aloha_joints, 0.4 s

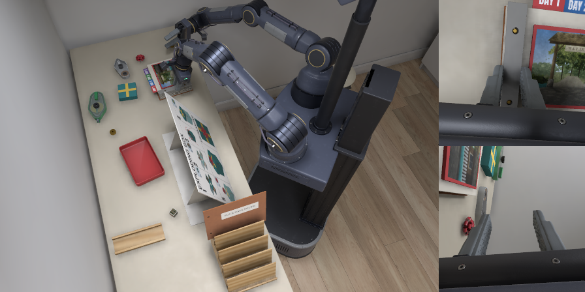R joints 14 83 -12 32 83 78 -44, 738 -142 103, 39 92 -8, -18 16 97, 51. L joints -20 65 2 69 -43 52 -84, 604 26 48, 21 15 -97, 74 -67 6, 21. Torso joints 579. Base. Camera -51 975 1394, 22 -47 -85, -90 -43 0
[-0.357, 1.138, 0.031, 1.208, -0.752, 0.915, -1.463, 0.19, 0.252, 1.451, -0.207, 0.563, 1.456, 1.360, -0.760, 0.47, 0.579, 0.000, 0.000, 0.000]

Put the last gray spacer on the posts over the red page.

[-0.354, 1.155, 0.027, 1.204, -0.756, 0.901, -1.457, 0.00, 0.253, 1.451, -0.207, 0.562, 1.456, 1.360, -0.760, 0.47, 0.579, 0.000, 0.000, 0.000]
